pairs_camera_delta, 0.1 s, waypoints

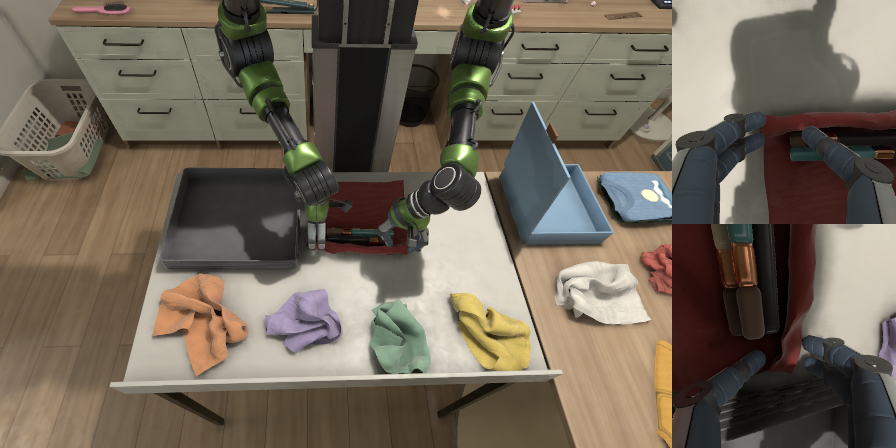R -49 37 987, -2 75 66, 4 66 -75, 36, tips 0 -27 145, 12 26 147, -12 26 147. L 159 47 940, -3 58 82, -99 -13 6, 35, tips 0 27 145, 12 -26 147, -12 -26 146. Base. Camera 868, 3 -55 -83

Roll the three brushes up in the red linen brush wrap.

R: position x=+0 y=-1 z=-3 rotation rx=-0.8 ry=+0.0 rz=+0.0 grip=-1 thumb thumb_x=+0 thumb_y=+0 thumb_z=+0 index index_x=+0 index_y=+0 index_z=+0 middle middle_x=+0 middle_y=+0 middle_z=+0 | L: position x=+0 y=+0 z=+0 grip=+1 thumb thumb_x=+0 thumb_y=+0 thumb_z=+0 index index_x=+0 index_y=+0 index_z=+0 middle middle_x=+0 middle_y=+0 middle_z=+0 | base forward=-1 left=+0 turn_left=+0.0
